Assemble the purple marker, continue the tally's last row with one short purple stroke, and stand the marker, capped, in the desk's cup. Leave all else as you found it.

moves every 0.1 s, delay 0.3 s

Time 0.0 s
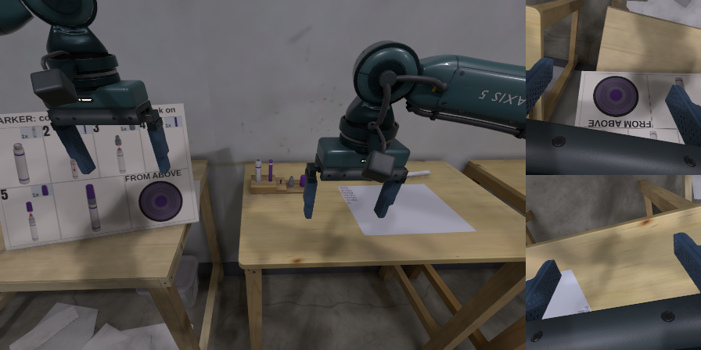C533 R534567318500600500400500500110e603522291 L446547325500600500400500500110e391504276

hold
B501499501
B502496505
B504491510
B506486515
B507483519
B509479524
B511476528
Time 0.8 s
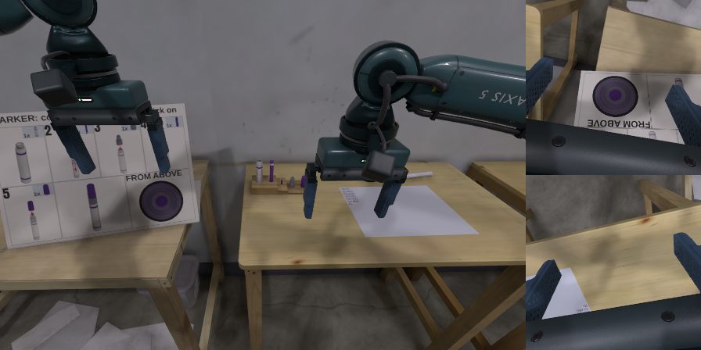C533 R534566318500600500400500500110e604521292 L447547325500600500400500499110e391504276

B513472531
B514470534
B515468537
B516466539
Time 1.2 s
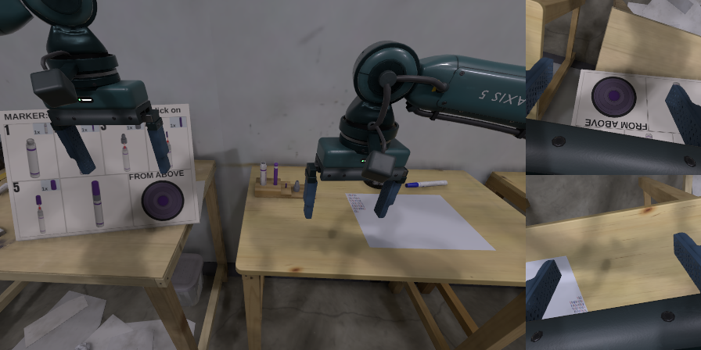C533 R534567320500600500400500498110e604522295 L446548324500600500400500497110e392505274

B517465540
B517464541
B517464542
B517464542
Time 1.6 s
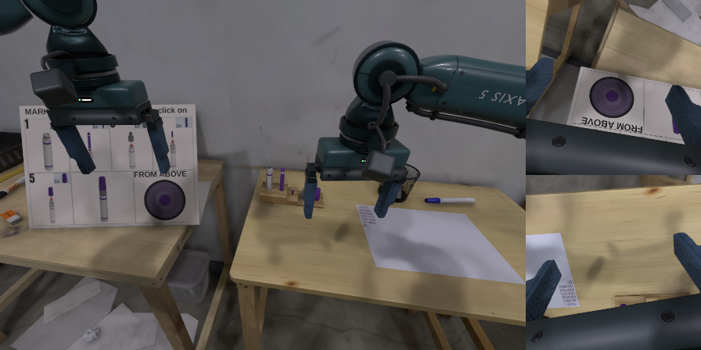C534 R535566326500600500400500498110e605521301 L447546331500600500400500497110e392503281

B517465541
B516466539
B515468537
B514470535
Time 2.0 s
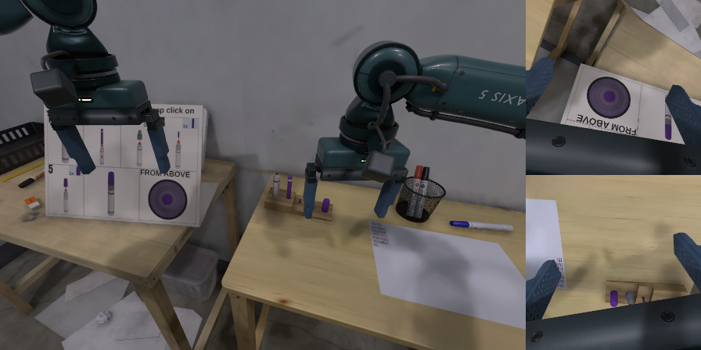C534 R535568320500600500400500498110e605523294 L448549325500600500400500497110e393506275

B513472531
B511475528
B510479524
B508483520
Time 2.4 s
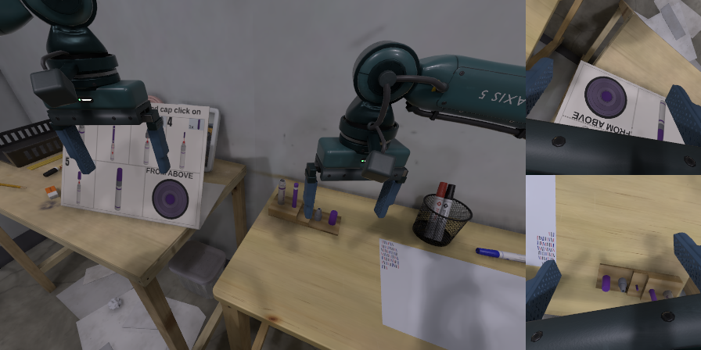C533 R534567322500600500400500497110e604522297 L446548326500600500400500497110e392505276

B506486516
B504490511
B502495505
hold
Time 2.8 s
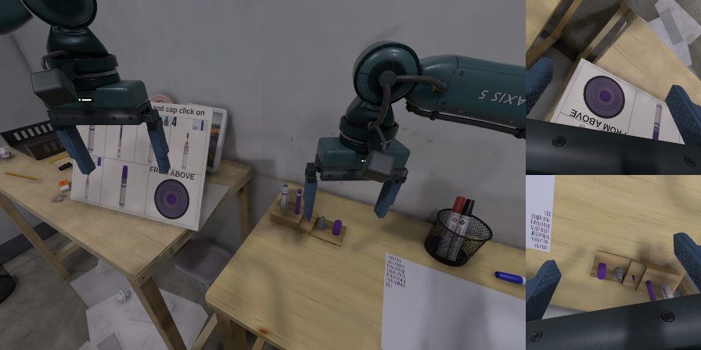C533 R534566321500600500400500498110e603521295 L446547326500600500400500498110e391504277

hold
hold
hold
R500499501500501500460 L501500501501502500460
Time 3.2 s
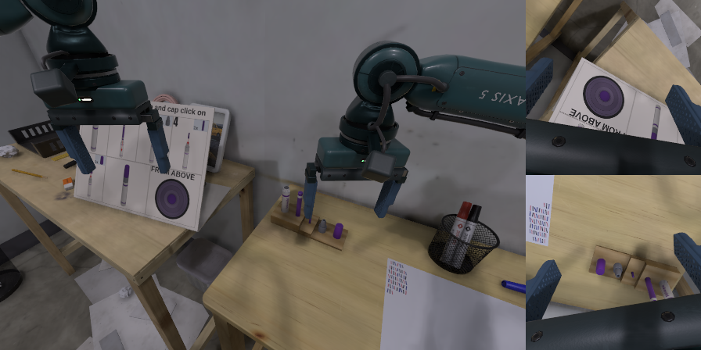C533 R538570319500600500400500499110e608525293 L451551324500600500400500498110e395508274

R500499501500502500460 L503501503502504499460
R499498503500504500460 L506501505503507498460
R498496504500507500460 L507502507505510497460
R498495505500509500460 L510503509507513497460
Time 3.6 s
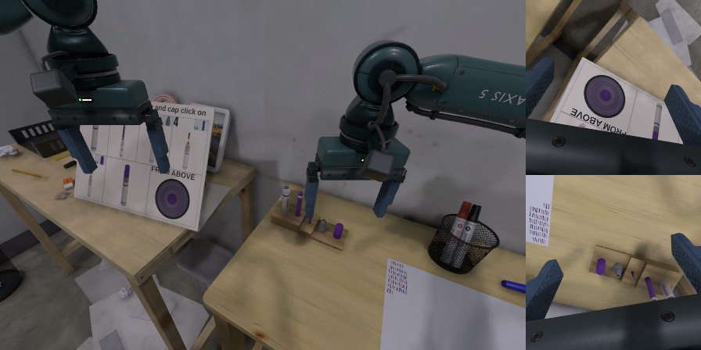C533 R535566319500600500400500500101e604521293 L447547324500600501400500500103e392504274

R498494506500510500460 L512503511509516497463
R498493508500512500460 L514503514511519498500
R498493509500514500466 L516504515513522498500
R498493509500515500500 L518504516516524499500e499504502
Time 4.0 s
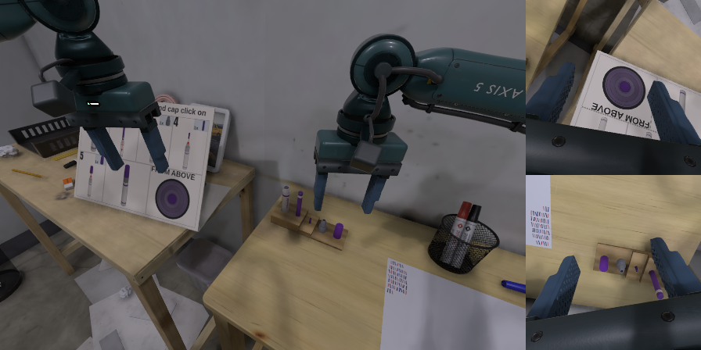C533 R534564321500600500401500511065e603520293 L451548327505599509402503517067e391506275

R497492510500516500500 L519504517517526501500e499504502
R497492511500518500500 L520505518519528503500e499506503
R497493512500519500500 L520506518521529505500
R497493512500520500500 L521506518522531508500
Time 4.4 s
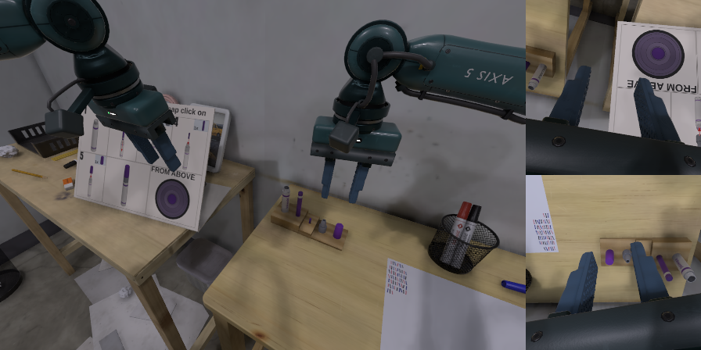C533 R533561325500600500405500532029e601518294 L458550334513595527414497550044e391508276

R496494513500520500500 L522507518523532510500
R496495513500521500500 L522509517525532512500
R496497513500522500500 L522510515526532515500e501506505
R496498514501522500500 L522511513527532517500e503505506
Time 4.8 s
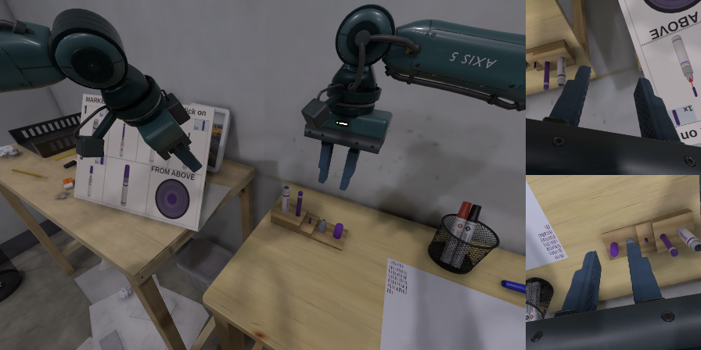C533 R532558330500600500419500559027e597516295 L468553343522585548447469579044e391511278

R496500514501522500500 L522513512527532518500e503508507
R496502514500522500500 L520514510527531520500
R496505514500522500500e491496503 L519516508528529521500
R496507514500522500500 L519517506528528521500
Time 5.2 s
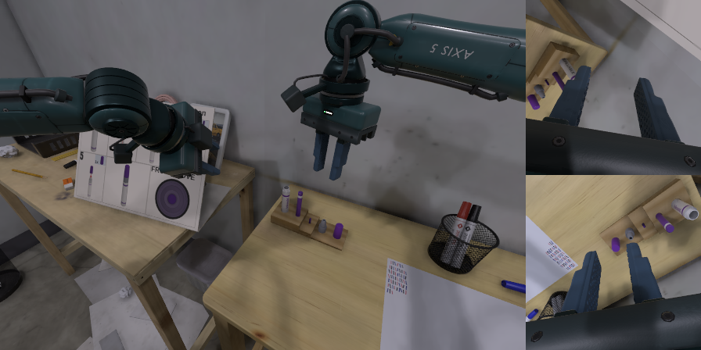C533 R530557336500600500443500582027e593514297 L478557349532568566499431572044e392515281

R496507514500522500500 L519518504528528521500
R497509513500521500500 L518518502528526520500
R497511513501521500500 L517519501529524520500
R496511513501520500500 L516519500528522519500
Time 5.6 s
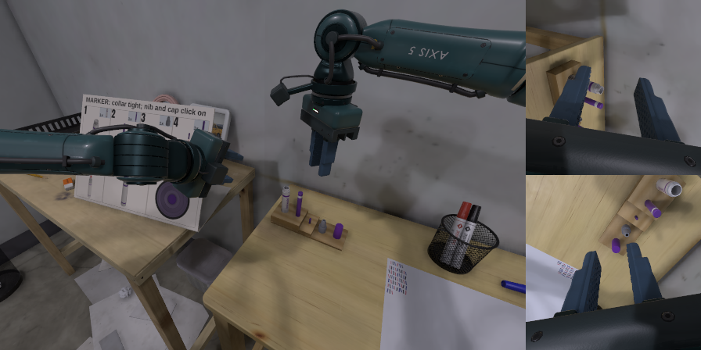C533 R528559342500600500475500597027e589513299 L486565353545551574548417528044e393520285

R497512512500519500500 L514519499527520517500
R497512511500518500500 L513518498526518515500
R497512511500517500500 L512518498525516514500
R497511510500515500500 L511517497524514512500
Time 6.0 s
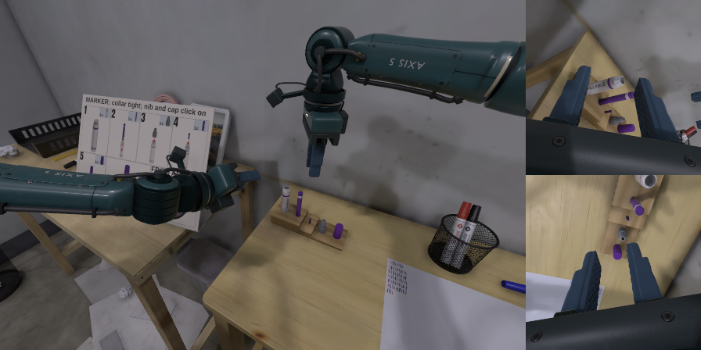C533 R526564348500600500506500600027e585514301 L494573353559535573572436473044e394529289

R498511509500514500500 L510515497522512510500
R498510508500513500500 L508514497520509509500e502522501
R498508507501511500500 L508512497518508508500
R498507506501509500500 L506510498514506506500
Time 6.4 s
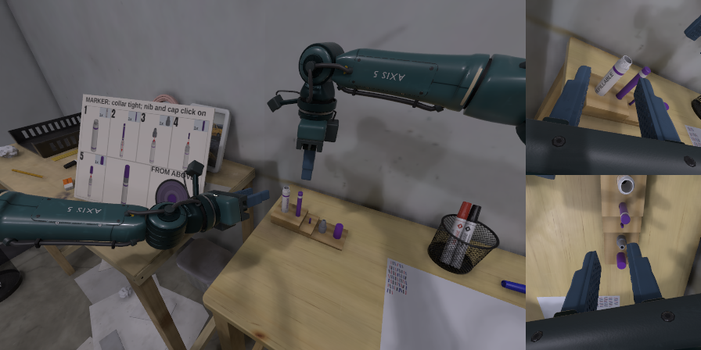C533 R525569353500600500531500595027e582516303 L499581352570521568571468437044e394541291

R499506505500507500500 L505508498511505504500
R499504503500505500500 L503505498508503503500
R499502501500503500500 L502503499505502502500
R500501501
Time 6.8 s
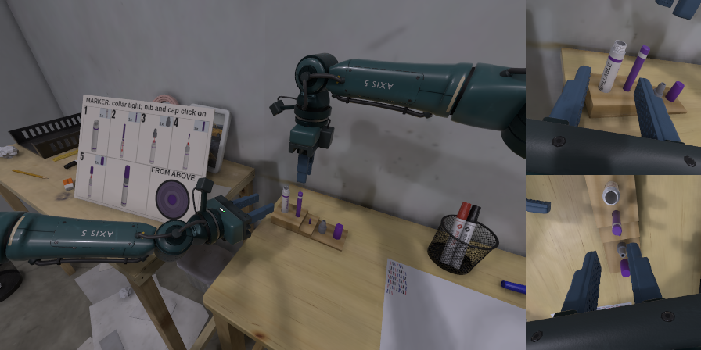C533 R524573356500600500546500589027e579518304 L502586351575513564566494425044e395551291

hold
hold
hold
R499506500
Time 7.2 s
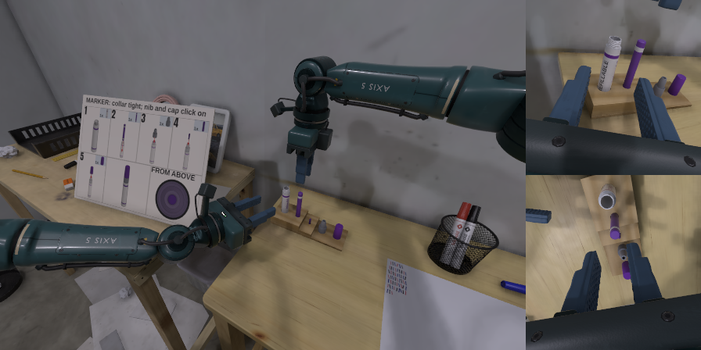C533 R524574356500600500550500587027e579519305 L503588351577511563563500423044e396554291

R499514501
R499521503
R499525503500501500500
R500522501
R500515500
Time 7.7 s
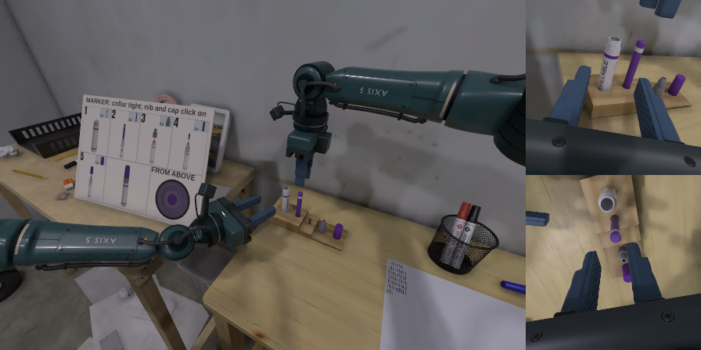C533 R524577357500600500549500587027e579520305 L503588351577511563563500423044e396554291

R500507500
R500503500
hold
R500500500500500500481
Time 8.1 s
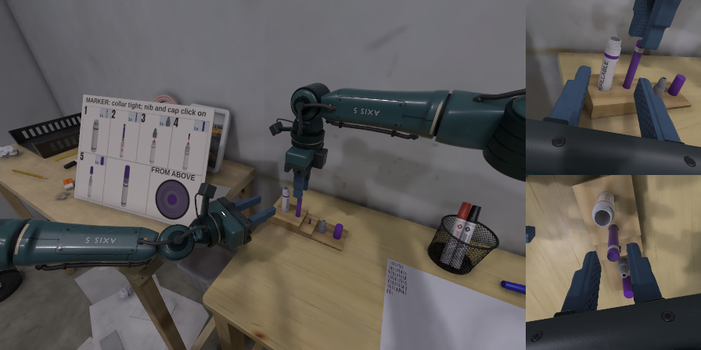C533 R524586357500600500550500586027e578525306 L503587351577511563563500423044e396554291

hold
hold
hold
hold
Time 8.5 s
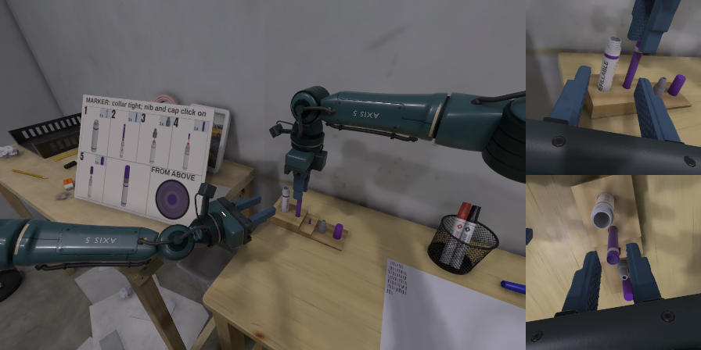C533 R524587357500600500550500586021e579525307 L503587351577511563563500423044e396554291

hold
R500493500500500500496
R500485500500500500504 L501501501
R500472500 L505502505
R500461500 L511504510
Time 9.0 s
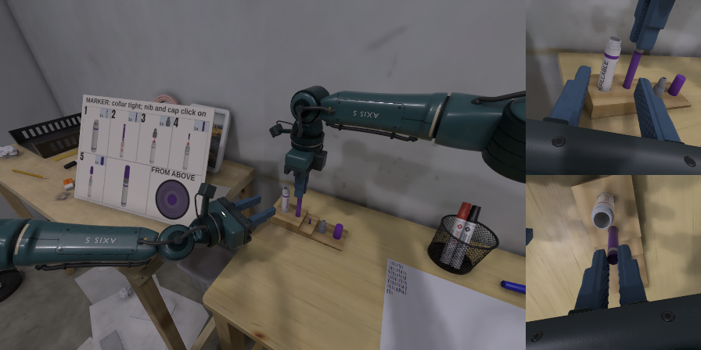C533 R524587357500600500550500586010e579525307 L503587351577511563563500423044e396554291

R499455500e493478494 L519505517500500499500
R497457501 L523507521
R490468505 L521507519
R482481510 L518504515
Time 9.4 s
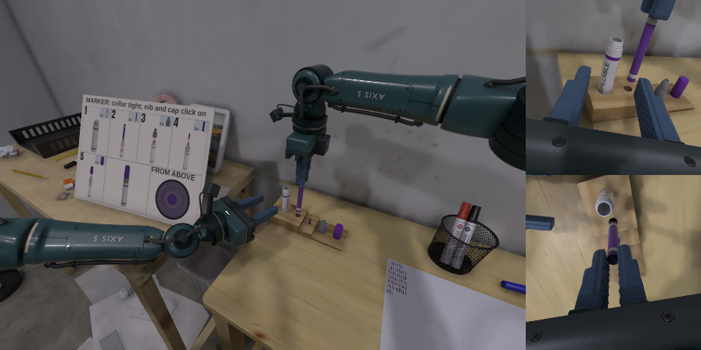C533 R524575357500600500550500586010e578520305 L506588353577511563563500423044e398555293

R481492511500499500500 L515503512
R485498508 L512502510
R493500504 L507501505
hold
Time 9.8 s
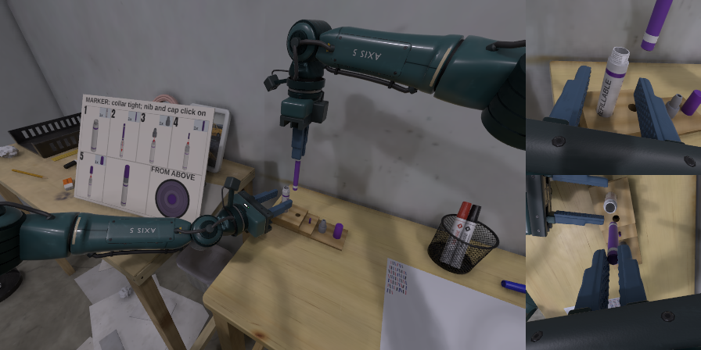C533 R519560360500600500550500586010e569514305 L515591361577510563563499423044e408559298

hold
L499499500500500500460
L499499501500500500460
L500500500500500500460
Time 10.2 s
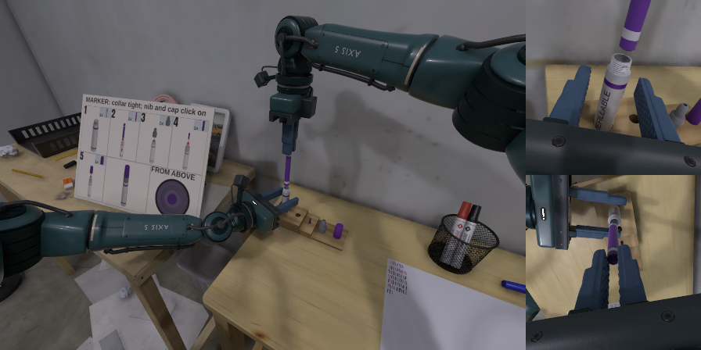C533 R516560362500600500550500587010e564514306 L518591364577510563563499423044e412560300

L501500500500500500466
hold
hold
hold
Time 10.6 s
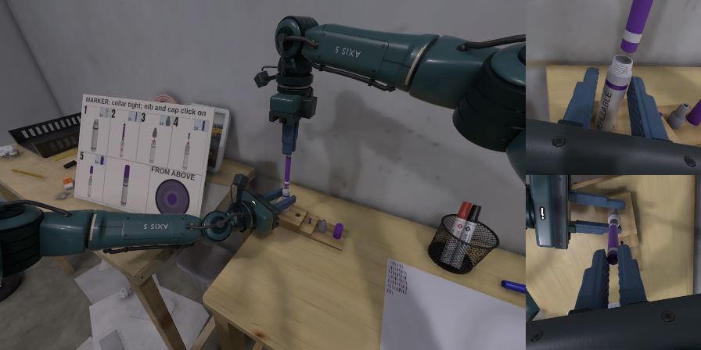C533 R516560362500600500550500587010e564514306 L518591364577510563563499423025e412559300

hold
R500502502
R500505502
R500507502
R500507501
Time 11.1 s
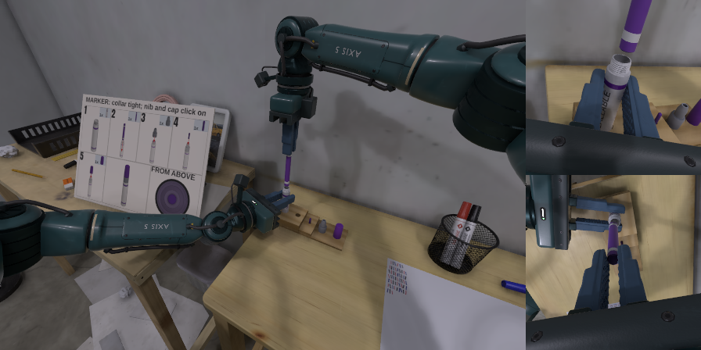C533 R516560362500600500550500587010e564514306 L518591364577510563563499423018e412559300

R500508500
R500510500
R500515500
R500521500
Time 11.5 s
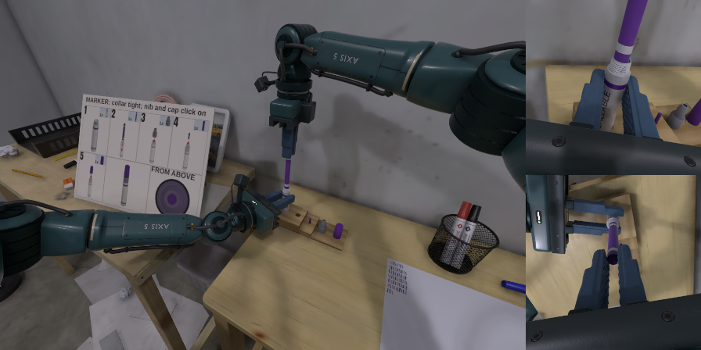C533 R516563363500600500550500587010e564515306 L518591364577510563563499423018e412559300

R501525500499501500500
R501526500
R500526501
R500525500
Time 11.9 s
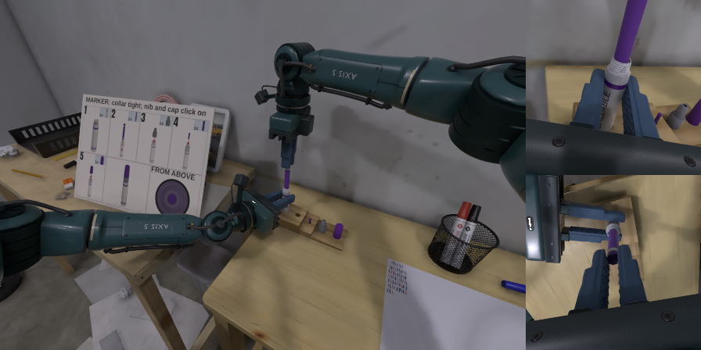C533 R516571362500600500550500587010e566518307 L518591364577510563563499423018e412559300

R500521500
R500515501
R501508501
R501503500 L500500499
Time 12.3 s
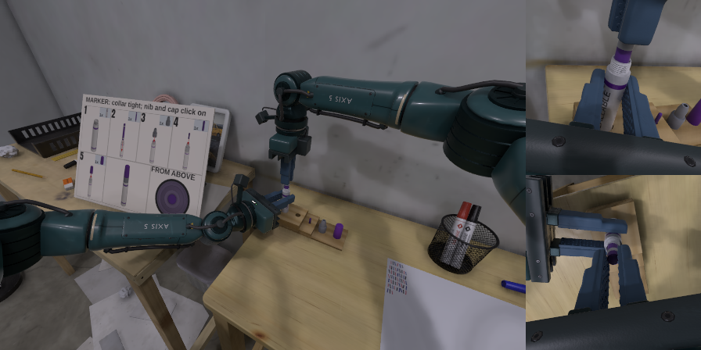C533 R516582362500600499550501586010e567524308 L518591364577510563563499423018e412559300

hold
R500500501
hold
R500500501501500500521
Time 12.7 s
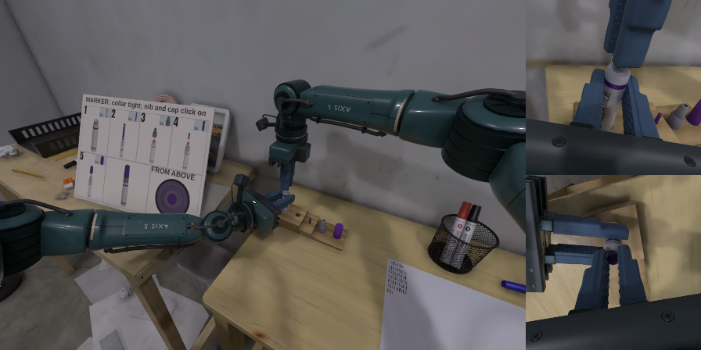C533 R516585362500600499550501587010e567526309 L518591364577510563563499423018e412559300

hold
hold
hold
hold
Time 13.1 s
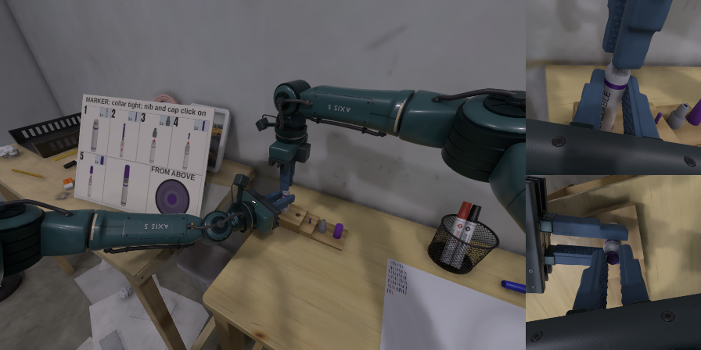C533 R516585362500600499550500586017e568526309 L518591364577510563563499423018e412559300

hold
R500498499
R502493499
R506489497
R519491488
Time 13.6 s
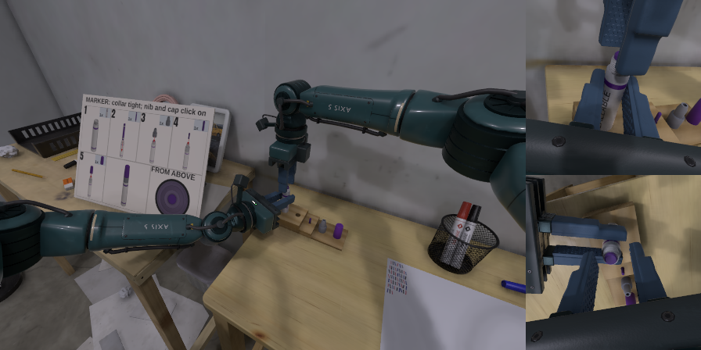C533 R516585362500600500550500587031e568526309 L518591364577510563563499423018e412559300

R533496479
R541502476e547492484
R540510477
R529523482
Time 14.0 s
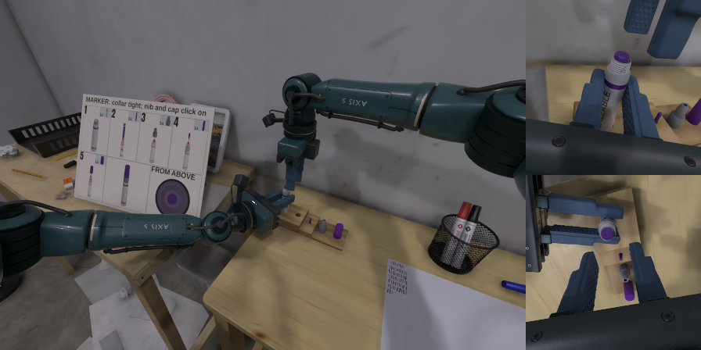C533 R522581359500600500550500587031e573523307 L518591364577510563563499423018e412559300

R518533489
R510529495
R505519498
R502510499
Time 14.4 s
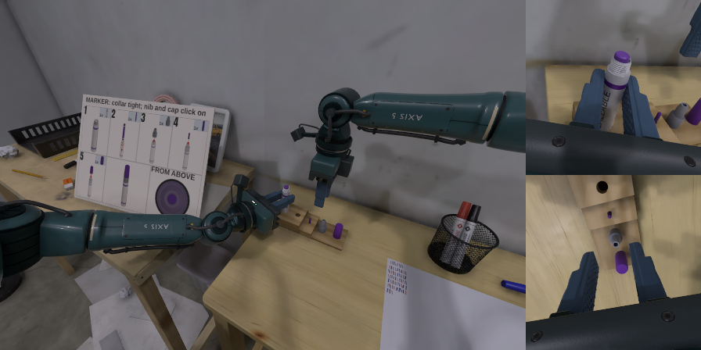C533 R536588350500600500550500587031e591523301 L518591364577510563563499423018e412559300

hold
hold
hold
R500504500
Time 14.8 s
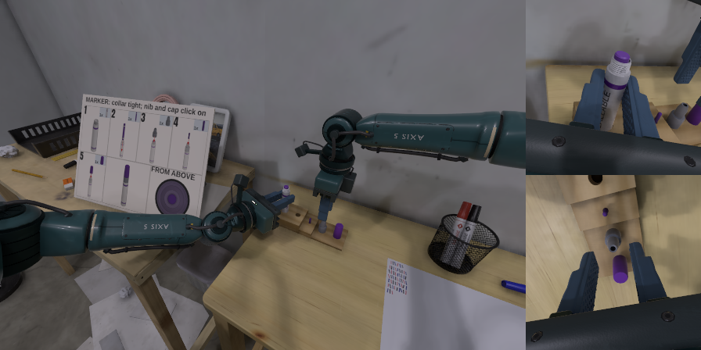C533 R538596349500600500550500587031e594527301 L518591364577510563563499423018e412559300

R500509500
R500514499
R500516499
R500517500
R500517500
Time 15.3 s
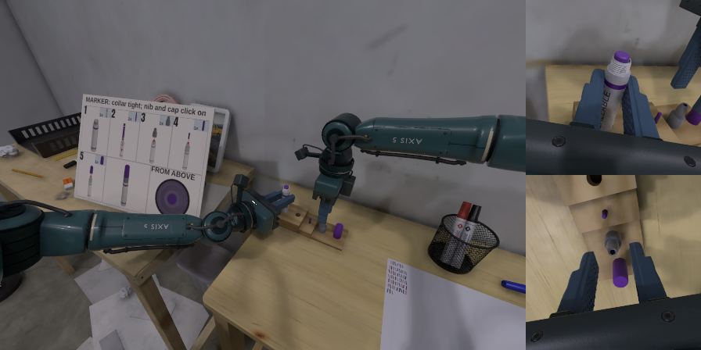C533 R538598349500600500550500587031e594528301 L518591364577510563563499423018e412559300

R500514500
R500511500
hold
R500501500
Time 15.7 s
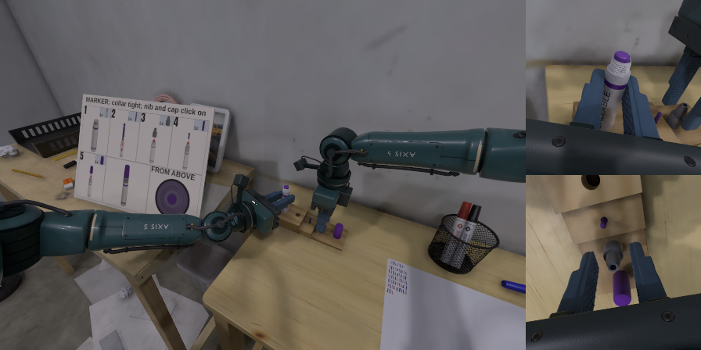C533 R538606349500600499550501587031e594531302 L518591364577510563563499423018e412559300

R500500500501500500481
hold
hold
hold
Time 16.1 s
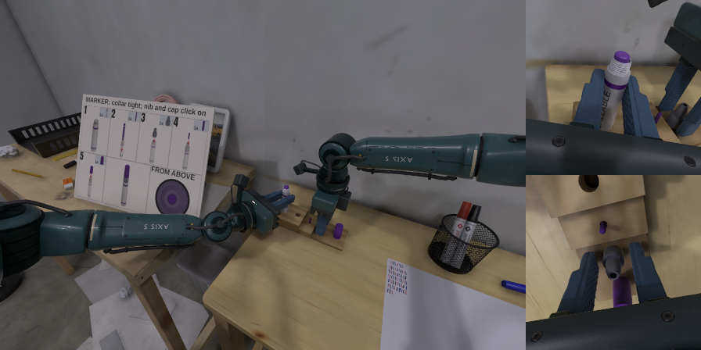C533 R538608349500600500550500587031e594533302 L518591364577510563563499423018e412559300

hold
R500500500500501500492
hold
hold
R500492500
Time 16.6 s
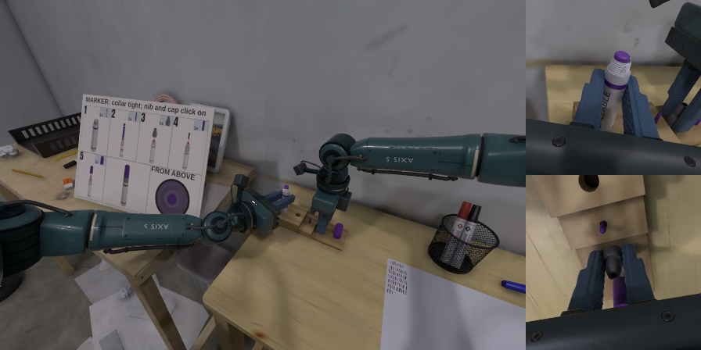C533 R538608349500600500550500587019e594533302 L518591364577510563563499423018e412559300

R500483500500498500500
R499474500500493500500
R498470500499487500500
R497470501499479500500e496485499
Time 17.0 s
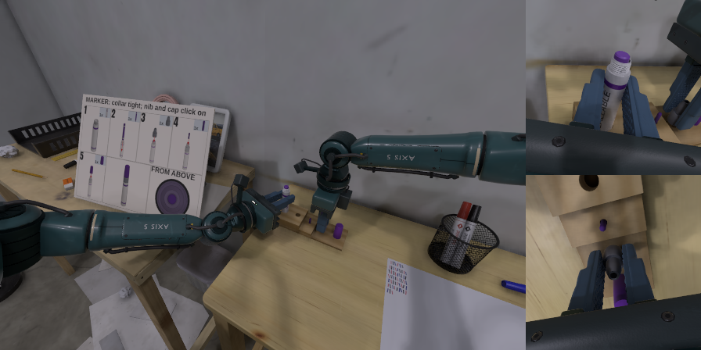C533 R538605349500600500550500586019e594532302 L518591364577510563563499423018e412559300

R496473502500472499500
R494472503500466499500
R492471504500460500500
R489475507500454501500
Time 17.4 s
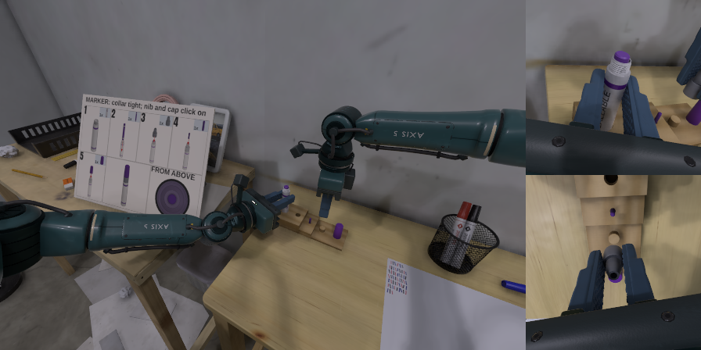C533 R537593349500600500527500596019e594527301 L518591364577510563563499423018e412559300

R486483509500450500500
R483491510500447500500
R480497511500446500500e478502509
R480500512500446500500e477503509
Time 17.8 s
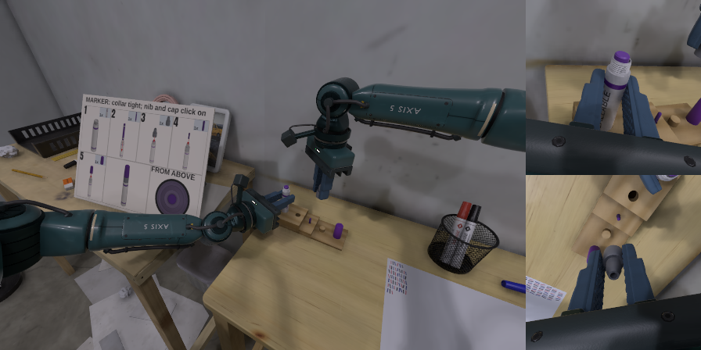C533 R533581352500600500463500593019e590523302 L518591364577510563563499423018e412559300

R481500512500447500500e478505508
R483501511500451500500e479505507
R485501509500456500500
R487500508500462500500
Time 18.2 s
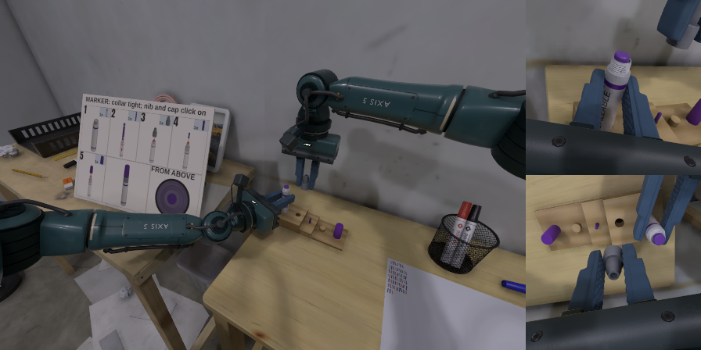C533 R525579357500600499407500536019e581524306 L518591364577510563563499423018e412559300

R489501507500468500500
R491501505500474500500
R493500504500480501500
R496500503501487501500
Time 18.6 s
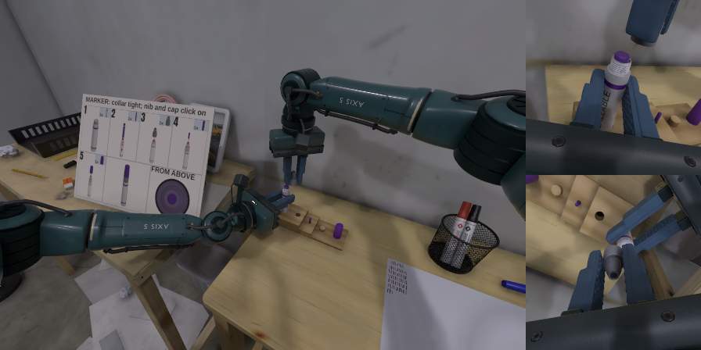C533 R518580361501600499403500474019e572527308 L518591364577510563563499423018e412559300

R498500501501492500500
R499500500
hold
hold
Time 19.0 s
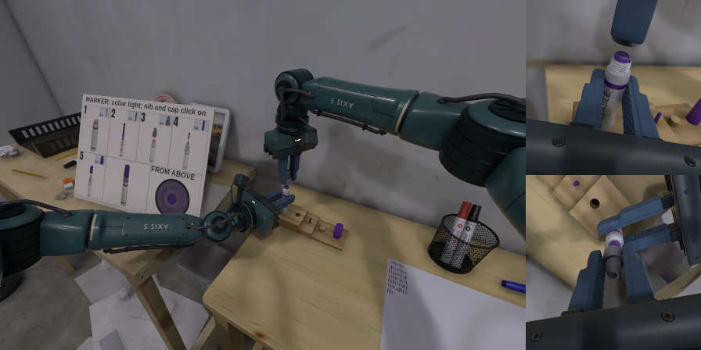C533 R516580362500600500414500449019e568528309 L518591364577510563563499423018e412559300

R500504499499500500500
R500507498
R501508499
R501508500
R500508500
